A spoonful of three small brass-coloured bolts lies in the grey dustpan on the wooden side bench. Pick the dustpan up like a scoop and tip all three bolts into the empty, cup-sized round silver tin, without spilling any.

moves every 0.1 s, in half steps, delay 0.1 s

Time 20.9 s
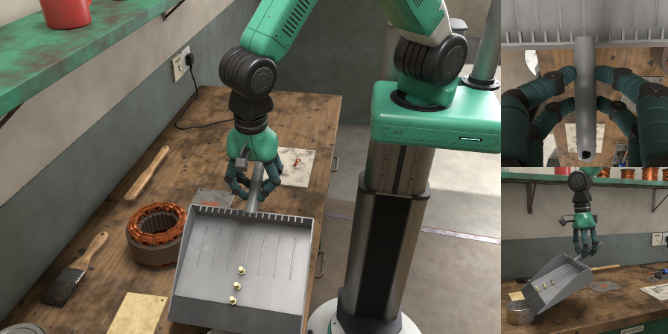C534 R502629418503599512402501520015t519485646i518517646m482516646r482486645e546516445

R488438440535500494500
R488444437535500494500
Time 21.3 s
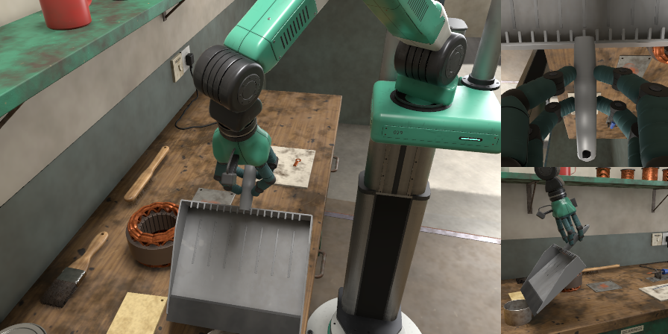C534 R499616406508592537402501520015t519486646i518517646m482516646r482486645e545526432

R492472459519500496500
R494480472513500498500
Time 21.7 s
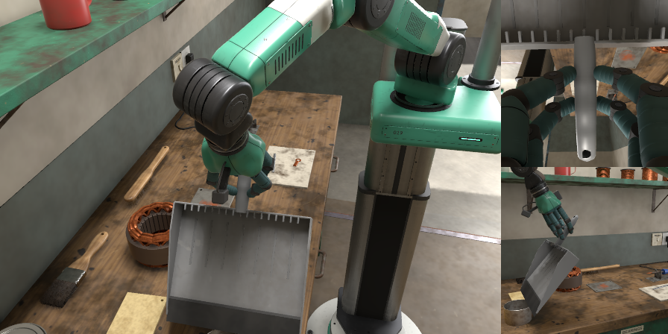C534 R498611398511586550402501520015t519486646i518517646m482516646r482486645e542539422

hold
hold
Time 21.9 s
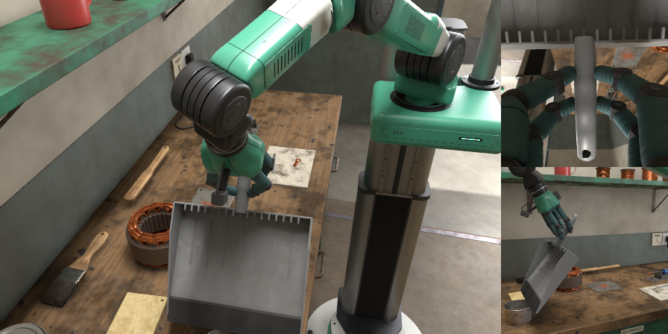C534 R498611398511586550402501520015t519486646i518517646m482516646r482486645e542541421

R500498500500500500500t500530483i500457471
hold
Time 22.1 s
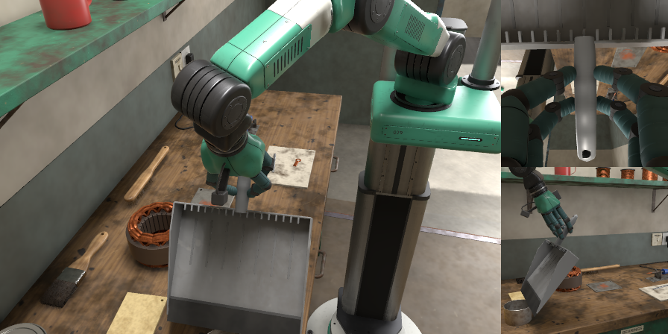C534 R498611398511586550402501520015t519486646i518517646m482516646r482486645e542541421

hold
hold
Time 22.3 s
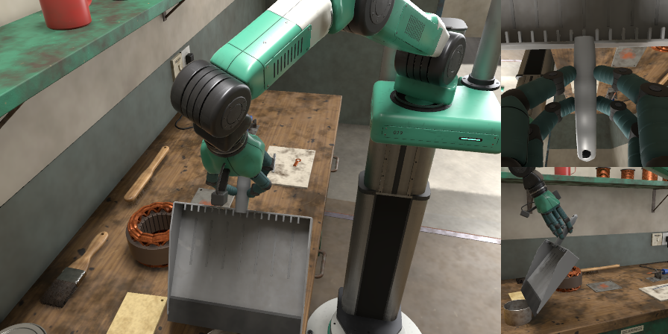C534 R498610398511586550402501521015t519485646i518516646m482516646r482485645e541541421

hold
R504502515494500502500
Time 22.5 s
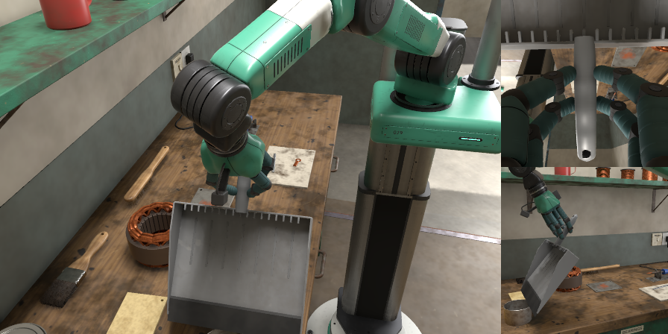C534 R498610398511586550402501520015t519485646i518516646m482516646r482486645e541541421

R507504532487500502500
R512506556478500504500
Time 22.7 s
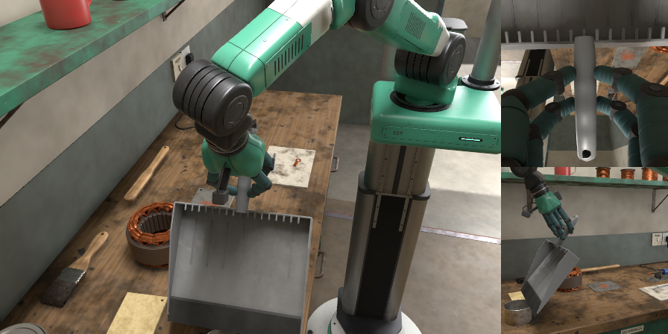C534 R498611400511587549402501520015t519485646i518516646m482516646r482485645e542539422

R516512573472500506500
R519522586468500507500
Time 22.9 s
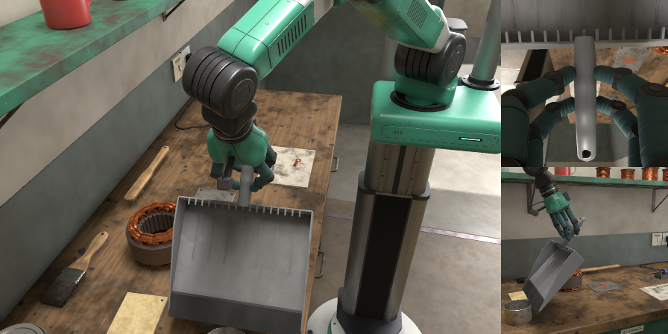C534 R500613406510591541402501520015t519485646i518516646m482516646r482485645e544531427

R523532595465502506500
R525542601463502507500
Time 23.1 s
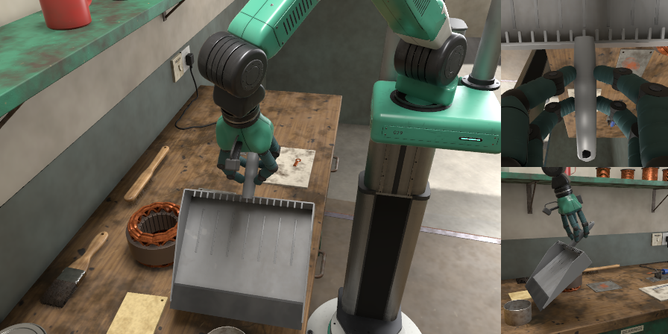C534 R501615415507595531402501520015t519485646i518516646m482516646r482485645e547521436

R525548601463500507500
R524558597463500507500
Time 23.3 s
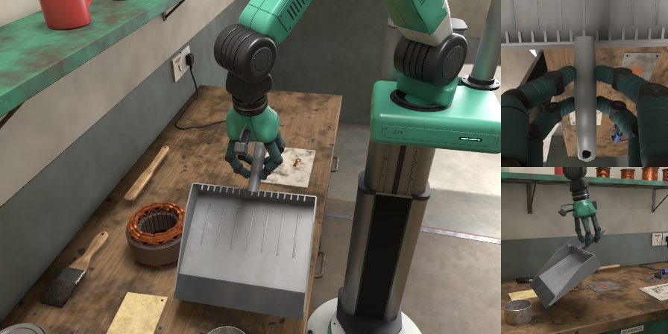C534 R504620425505598518402501521015t519485646i518516646m482516646r482485645e549513445

R523564592463502507500
R522566581468502507500
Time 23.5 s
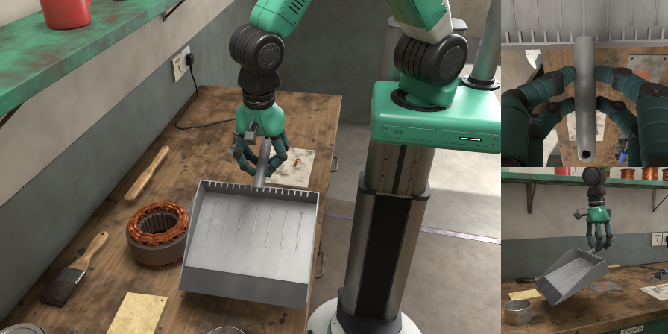C534 R507627434503600505402501521015t519485646i518516646m482516646r482485645e550509454

R518562569472502506500
R515556551478502507500
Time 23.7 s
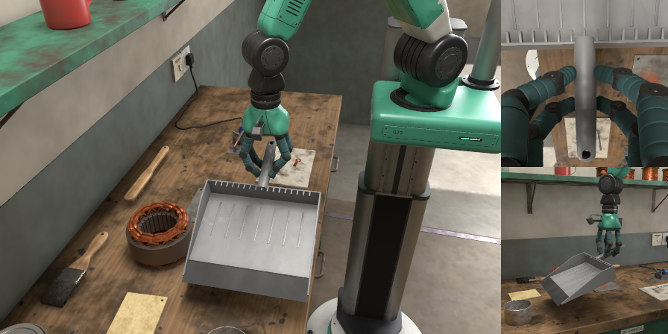C534 R509634442500600494402502521015t519485646i518516646m482516646r482486645e548508460

R510546540484500505500
R510538530487500502500
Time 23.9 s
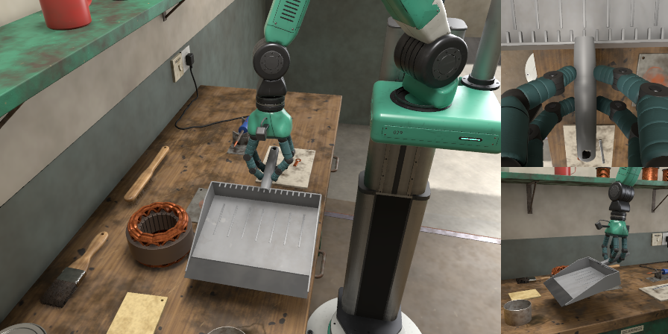C534 R510640447498599487403501522015t519485646i518516646m482516646r482485645e545509465

R508532524488500504500
R508530521490500503500
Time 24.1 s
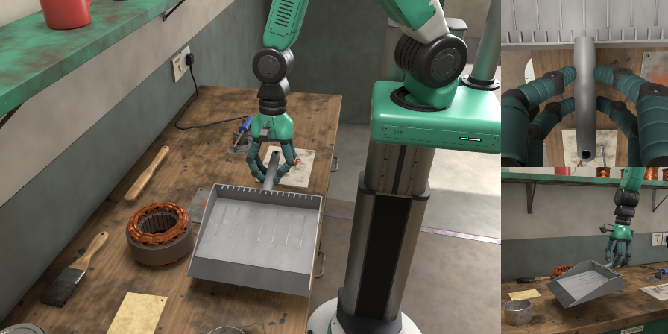C534 R511643450498599483403501522015t519485646i518516646m482516646r482485645e541511467

R507530520490500503500
R505530516490500503500
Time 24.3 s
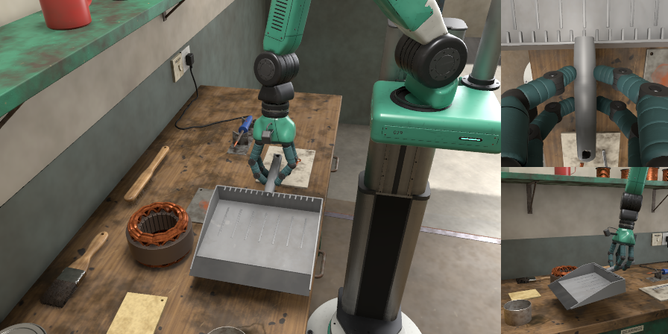C534 R512647452497598481403501522015t519485646i518516646m482516646r482486645e539513469

R505532516490502503500
R505538516490502503500
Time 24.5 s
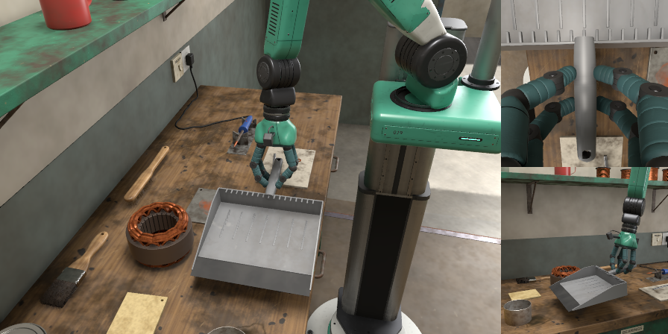C534 R513650454496597478403501523015t519485646i518516646m482516646r482486645e535515471

R505544516490500503500
R505554516491500502500
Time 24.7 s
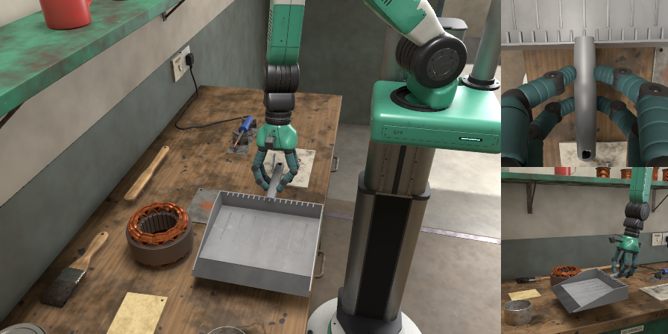C534 R514655456495597475403501524015t519485646i518516646m482516646r482486645e532519473

R504562515494500502500
R502560509
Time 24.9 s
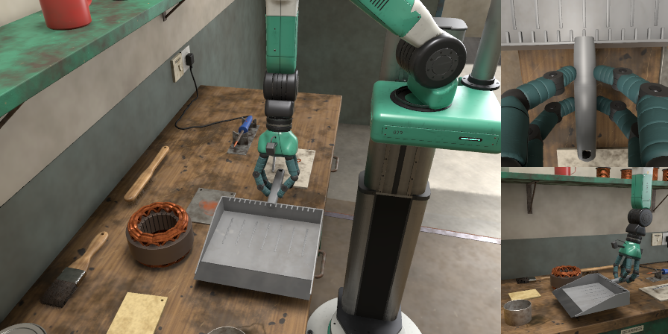C534 R514661457495596473403501524015t519485646i518516646m482516646r482485645e527524475

R501548504497500502500
R501532502i500457470m500457473r500539475
